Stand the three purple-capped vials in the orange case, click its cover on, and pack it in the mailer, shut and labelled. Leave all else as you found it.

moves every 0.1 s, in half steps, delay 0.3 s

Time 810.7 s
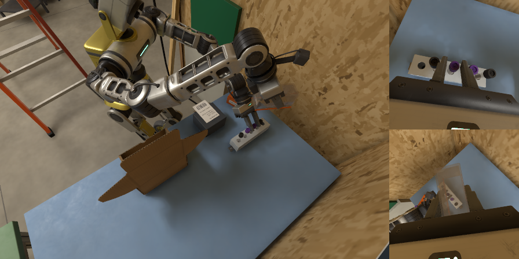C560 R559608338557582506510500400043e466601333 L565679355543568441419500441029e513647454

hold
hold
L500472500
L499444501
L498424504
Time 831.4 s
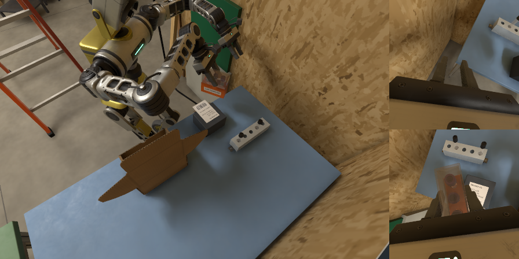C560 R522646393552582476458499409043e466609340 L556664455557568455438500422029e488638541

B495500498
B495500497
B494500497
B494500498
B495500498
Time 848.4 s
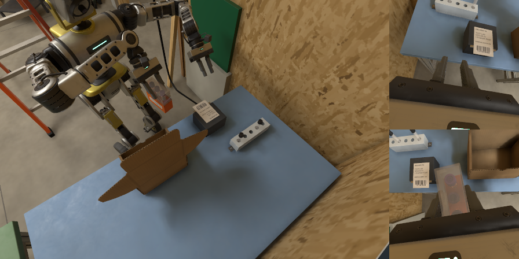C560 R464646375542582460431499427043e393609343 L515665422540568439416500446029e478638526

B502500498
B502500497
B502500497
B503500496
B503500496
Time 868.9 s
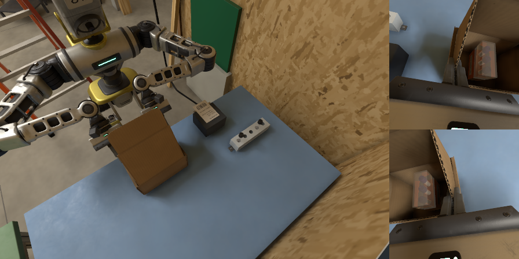C560 R432667313545566439420499440002e344625312 L472667342544566439418501443002e509634414

hold
hold
R500500500500500500524
hold
hold
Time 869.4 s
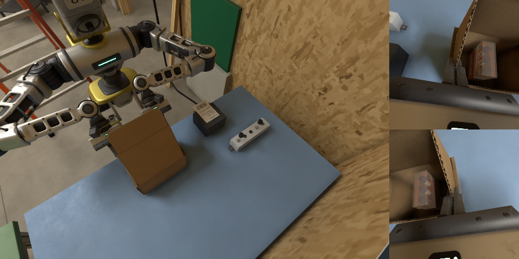C560 R432667313545566439420499440002e344625312 L472667342544566439418501443002e509634414

hold
R497494503
R488476514
R480458525500498500500
R475450526499494501500
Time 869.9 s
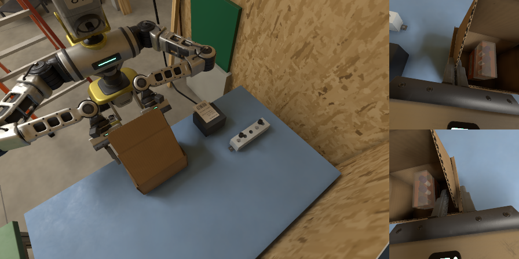C560 R432667313544566439420499440026e344625312 L472667342544566439418501443002e509634414

R474450513497490503505
R473456492493482504500
R472462474490472507509
R473466465488466508500
R474464464487466507505
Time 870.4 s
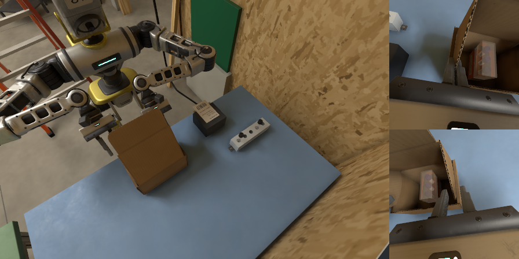C560 R427656318547565440422498437028e339621314 L472667342544566439418501443002e509634414

R482462467486466508500
R491460470487464510507
R502456473488464508500
R511456476488466508507
R519454479486466508500e503484500
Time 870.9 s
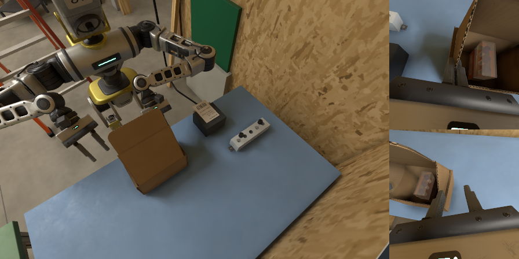C560 R420646310558563449445485418042e318622322 L472667342544566439418501443002e509634414

R523454481486464508507
R523452481487464507500
R525452482488466508508
R526456484487466510500
R530460488486464508506
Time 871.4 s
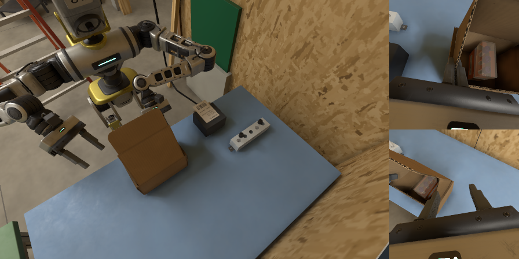C560 R423634303568563463476471407063e316619323 L472667342544566439418501443002e509634413

R534466495486464508500
R541474502488466508505
R551482513487466507500
R556490521486466508505
R560496528486466508500
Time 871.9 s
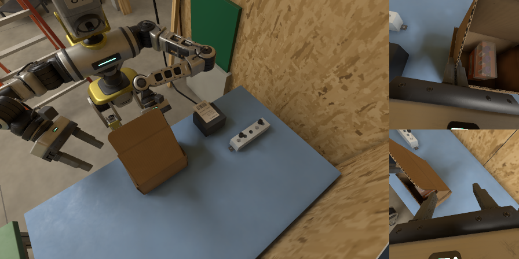C560 R431622300573565479510460409077e325615319 L472667342544566439418501443002e509634413

R561500533488466508503e560484490
R551506534493470507500
R533510535497476508500
R503524541508488512500
R480540543519496515500
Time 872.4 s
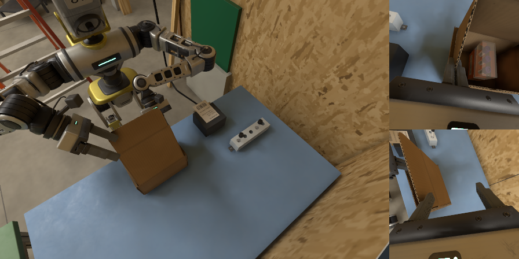C560 R446620306572569495541452423090e341611315 L472667342544566439418501443002e509634413

R475556535524500516500
R481570526522500518500
R493576513521500516500
R500576500519498515500
R507572487519498515500
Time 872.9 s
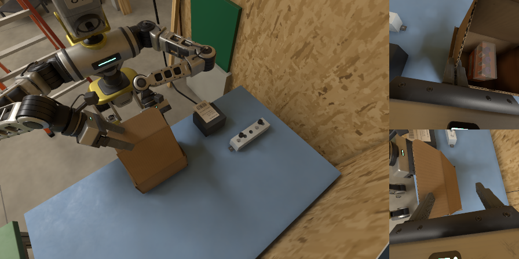C560 R447628316564576510554465424089e345612314 L471667342544565438418501443002e509634414

R510564482514500512460
R509546486500500503460e504508499
R507528487486502491461e484504501
R506516489476502484500
R506514489472500482480
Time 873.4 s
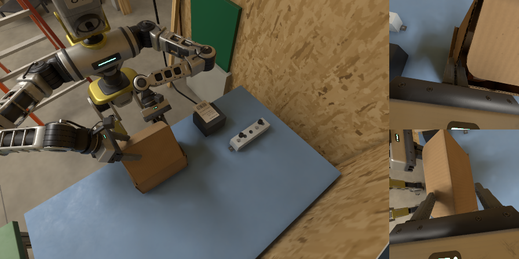C560 R448646316554581525558486420070e349620313 L472667342544565438418501443002e509634414

R504514490475500485500
R503514494485500490500
R503512494493500496500
hold
R500508497499500501497
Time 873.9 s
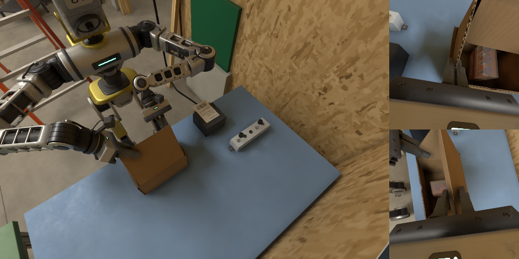C560 R449649313564576510555463425023e343621313 L472667342544566439418501442002e509634413

R500508497500500503496
R500508497501502501490
hold
R499510501501500501507
hold
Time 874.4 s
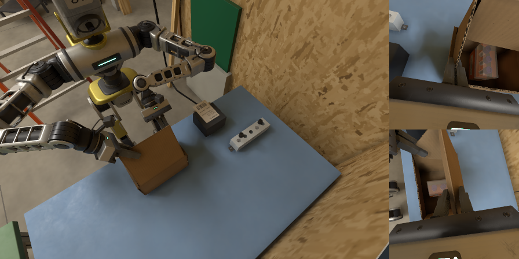C560 R450649313566575507554459426021e343621313 L472667342544566439418501442002e509634413

hold
R500500500500500500500 L500500500500500500500
hold
hold
hold
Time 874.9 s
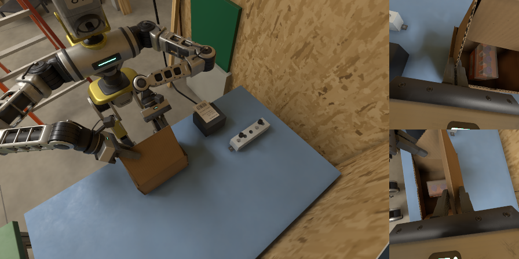C560 R450649313566574507553459426022e342622313 L472667342544566439418501442002e509634413

hold
R500502500
R500506497500500503500
hold
hold
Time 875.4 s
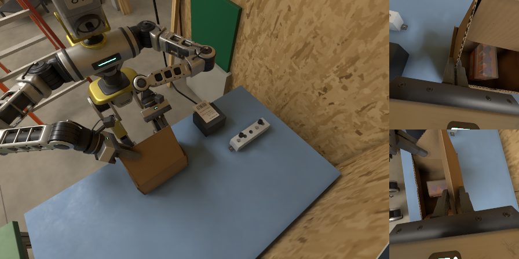C560 R450649313566574507553459426022e342622313 L472667342544566439418501442002e509634413

R499506501507502504506 L500500500500500500524
R496504504511502509517 L499496501
R496502507518500513500 L490480512
R494498511519498515504e513496499 L482460525e499468499
R494500511518498513500 L485450531500502500500e501458504
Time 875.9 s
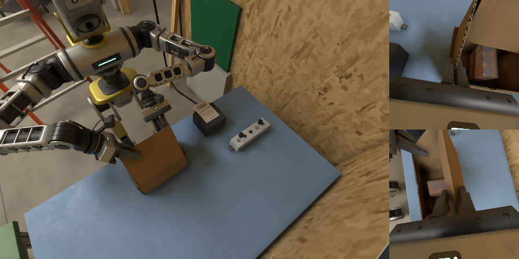C560 R450650313565575508554462425029e343622313 L472667342544566439418501442019e509634413

R497500508512500510500 L496452531500504500500e507450519
R498500504 L530460529500508500500e525452559
R498504504 L564470527500512500500
R493516510492500494500 L586474521500516500500
R487530518483500488503 L595474510500520500500
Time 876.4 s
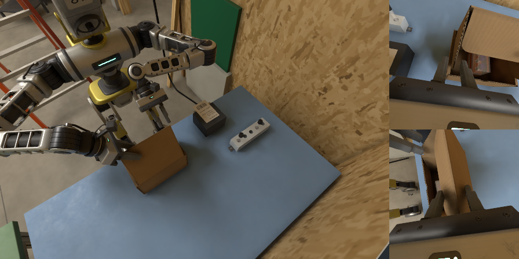C560 R448649315556580520557479421045e347620313 L469657348543566438417501444026e510625415

R484540521478500485500 L599474500500520500500
R485540519476500484504 L598478493500518500500
R487540518482500487500 L579482491500516500500
R488538517488500490505 L555488494500512500500
R488534514492500494500 L530494497
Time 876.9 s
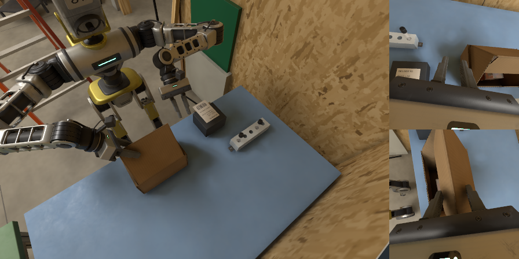C560 R446654318562577511555467424049e340623313 L491650352533566432410501457026e519624444

R490530512497500500510
R490522512508500506500
R490518512518500513511
R487522515524500519500
R487530518524500519500
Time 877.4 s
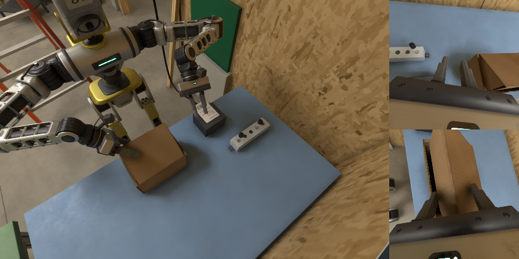C560 R443662322569572503552453428070e333626315 L504647351527566430406501465026e519626453

R490532515519500515500
R493530510512500510503
R496530507508500506500
R496528504506500503500
R497518503503500503500
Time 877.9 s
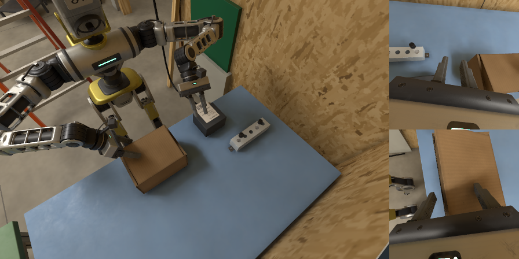C560 R440668326559579516556474422081e336628314 L504647351527566430406501465026e519626453

hold
hold
hold
hold
hold
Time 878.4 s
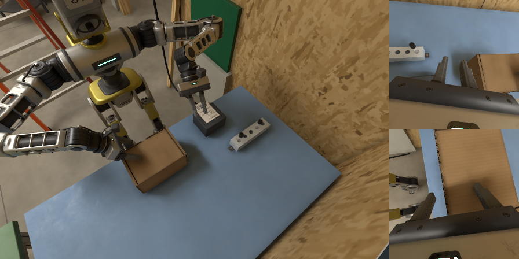C560 R439673327557580519557478421085e336630314 L504647351527566430406501465026e519626453

L500502500
hold
hold
hold
R500478500e503482500 L508504506499508493500
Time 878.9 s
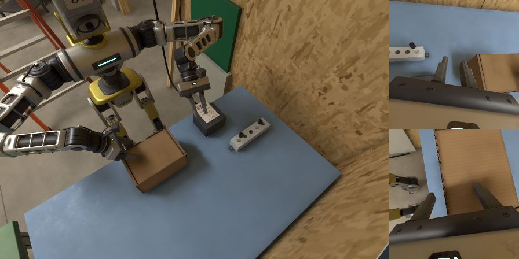C560 R439673327557580519557478421085e336630314 L504647351527566430406501465026e519626453

R500452500 L517508512496516487504
R503438500 L522510520495524483500
R500448500 L523510525493528481503
R500470500 L521510525492530480500
R500488500 L518510525492530480503
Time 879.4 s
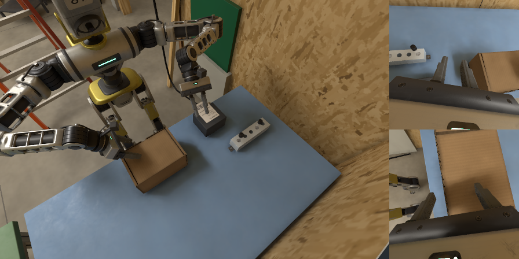C560 R439669327556580519557479421084e336627314 L506648352526564428405505470030e519627457

L513510526492530480500
L511508529492530477503
L508510528492532477500
L505512528492532480503
L505512531492530480500
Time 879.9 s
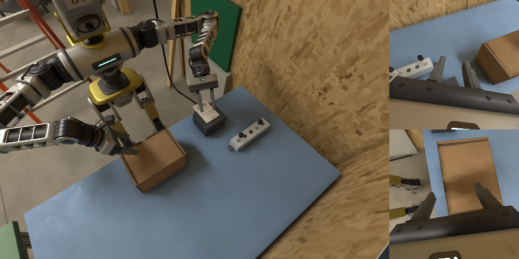C560 R439661327556580520557479421084e336624314 L511651359515554418403522496036e516630474

L502512534492530480500
L498514535492530480500
L498516535492530477506
L495518538492530477500
L493520542491530479503
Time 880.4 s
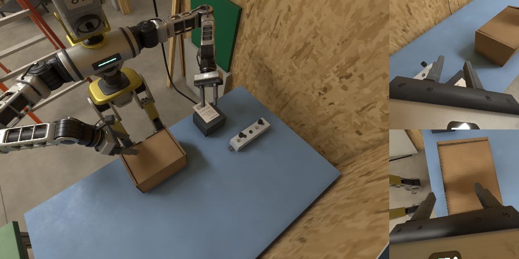C560 R439661327556580520557479421084e336624314 L512654367500546411411541521042e510631488

L493524545489530477500
L493528548489530474503
L492532552489530474500
Re501500499 L492538555491528476504e472514529
L491544561489526474500
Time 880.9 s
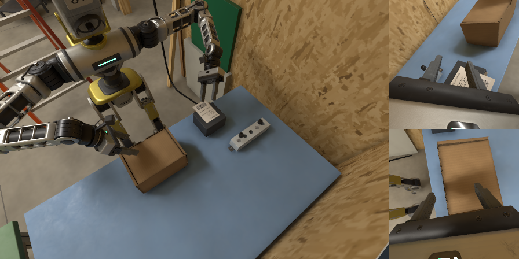C560 R439661327556580520557479421084e336624314 L511659378485540410430560538051e503630498

L491548563489524474500
L496546556492520477500
L496538542495514483500
L499522523497508491500
hold
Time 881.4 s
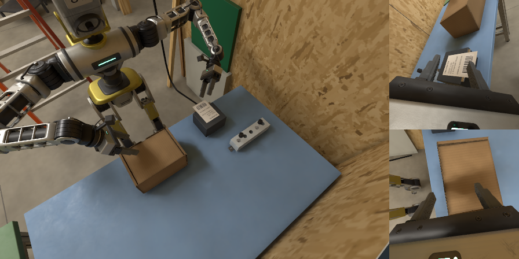C560 R439661327556580520557479421084e336624314 L509670394472536411457578546058e495633506

hold
hold
L495506486
L489512471
L487516466
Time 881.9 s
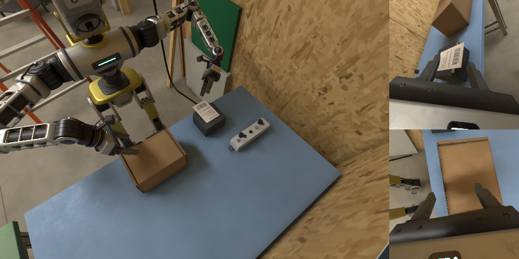C560 R439661327556580519557479421084e336624314 L509675400468536412466582546058e493634508

L487514466
L488512467
L489512471
L493506484
L497502494
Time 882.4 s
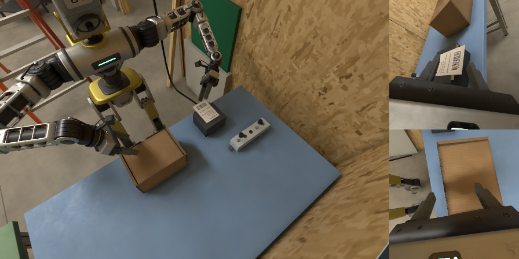C560 R439661327556580519557479421084e336624314 L507678393468536412466582546058e497634504

hold
L501500501501500499460
L501500501501500499460
L499500501500500500460
L500500500500500500482
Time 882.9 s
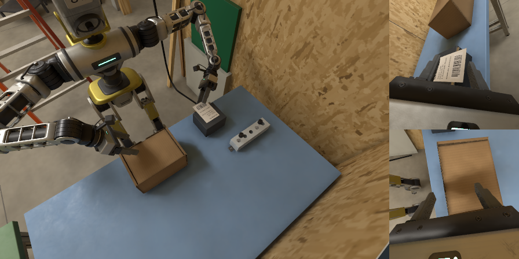C560 R439661327556580519557479421084e336624314 L505679389468536412466582546058e500634501

hold
hold
R492490477507508499485 L497482503
R486478453511518497460 L496460507
R499464438517524495470 L491446511
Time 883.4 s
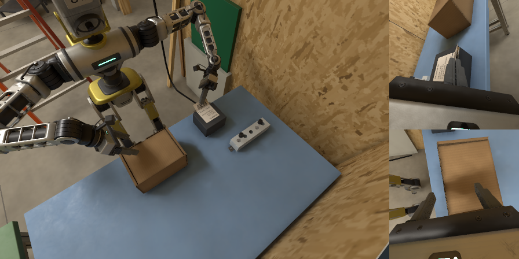C560 R439661327556580519557479421084e336624314 L505679389469537412467582546000e500634501

R524452433523524495468 L490438510
R558448445524520496500 L487428504
R579448464523516495488 L482418492
R575456486517510495500 L475426465
R558470497510504496500 L469440438499502501500
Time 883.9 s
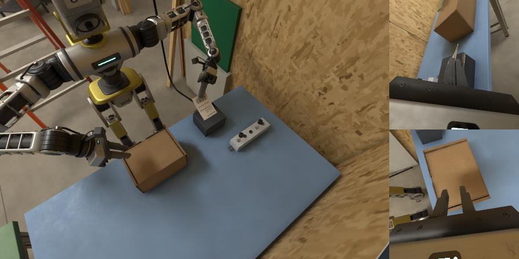C560 R440654315562576520544489411012e336624314 L504669391469537413467582547000e496633505

R533486499504502499500 L462452420
L458460413
L453468410
L451476408
R500500500 L449486411
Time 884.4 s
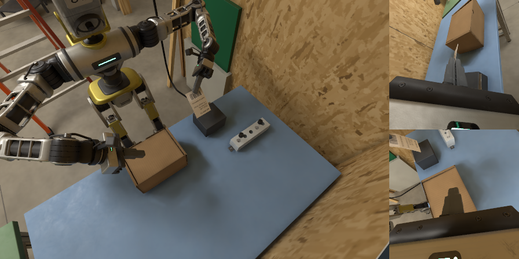C560 R456644310566571526536500407000e352622312 L496651379468537413467582547000e502631499

L444492412e538484398
L440498414e531476396
Re499494501 L439504415
L437508416500498500500
L436508418
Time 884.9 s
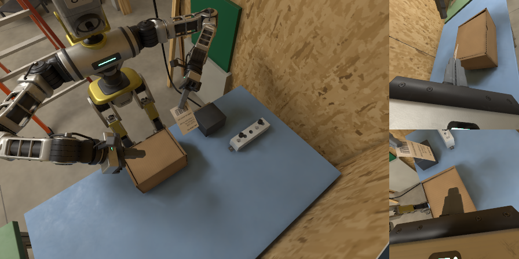C560 R456644310566571525536500407000e352622312 L482645355467537413467582547000e516629473

L436510421500496500500
L437510425
L448506439
L464506457
L484504477500498500500
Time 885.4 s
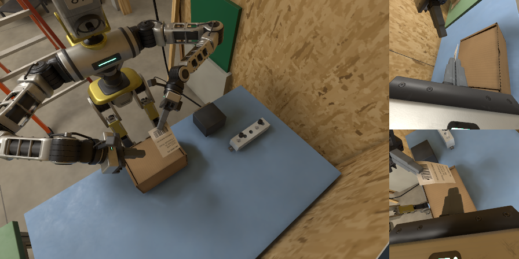C560 R456644310566571525536500407000e351621312 L464646332468537413466582546000e519627442

hold
hold
L501502501
L501506501
L498518504
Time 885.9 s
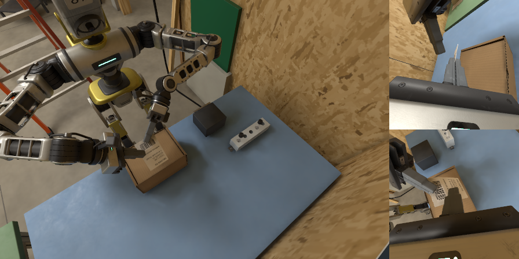C560 R456644310566571525536500407000e351621312 L456647322469536412466582546000e516631428

L496532507500502500500
L491540511
R501504501 L488540517e500522506
R508524506 L487536521e500524508
R518548510 L487536521
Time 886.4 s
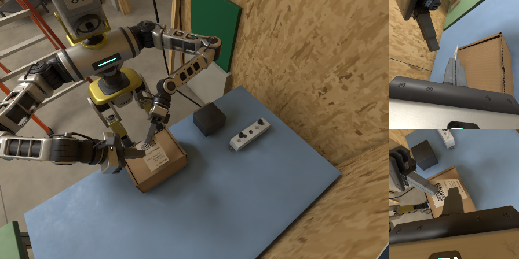C560 R456644310566571525536500407000e351621312 L455652324469536412466582546000e516634429

R526572516500502500500 L488540517
R529584519 L490542512
R522570515 L493540510
R513552507 L496536507
R507538504 L497522503
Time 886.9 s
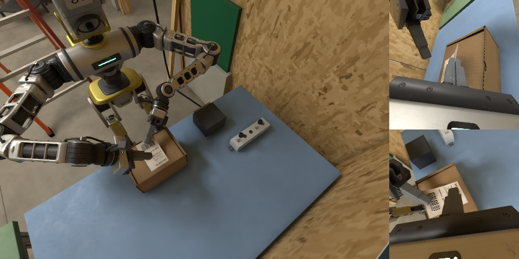C560 R461656313566571525535500406000e353625312 L451663329469536412466582546000e516642431

R504532502
R501528501
R500528500
R500516500
hold
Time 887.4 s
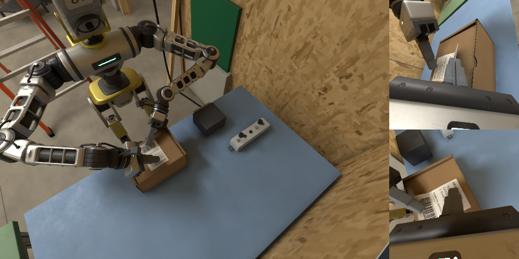C560 R464669315566571525535500406000e356631311 L451669330469536412466582546000e515648433

hold
L500502500500502500510
L500502500500502500508
L500500500
L500500500501500501500
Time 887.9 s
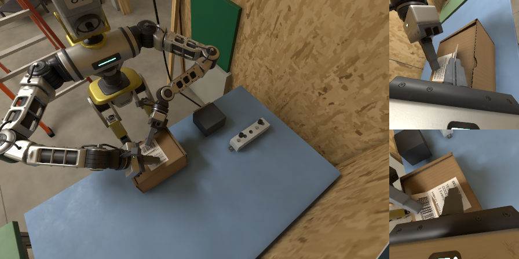C560 R463670315567570525535499406000e355632312 L451669330469536412466582546000e515648433

L497496506
L491488514
L487480521
L488476525
L501472530500500500520
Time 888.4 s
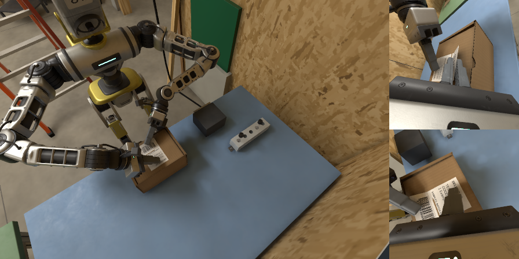C560 R463670315567570525535499406000e355632312 L450668331468537413466582546007e515648433

L519466537
R500506500 L536458543500500500529e518454563
R499490501 L548452551e516442581
R491482511 L555450555500500500525e510440595
R479482528 L554448557
